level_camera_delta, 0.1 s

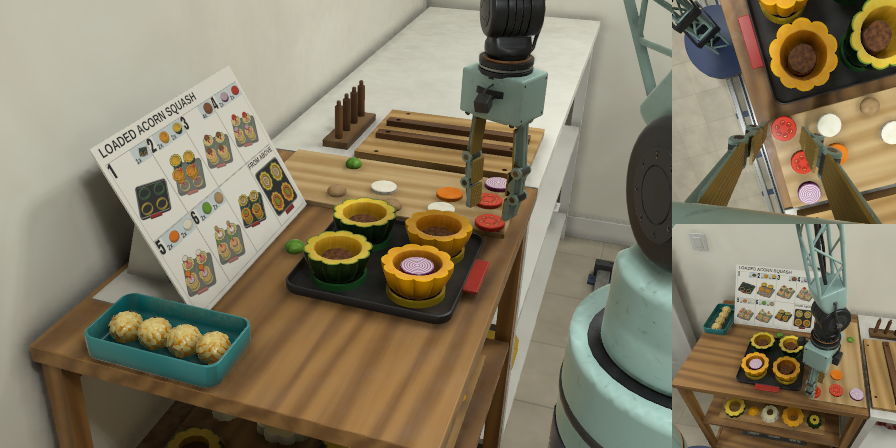R 278 647 1287, 0 100 0, -71 0 70, 65. Base. Camera 713, 0 48 88, 100 0 0

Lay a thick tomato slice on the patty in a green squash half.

R500507500500500500500 B500500500
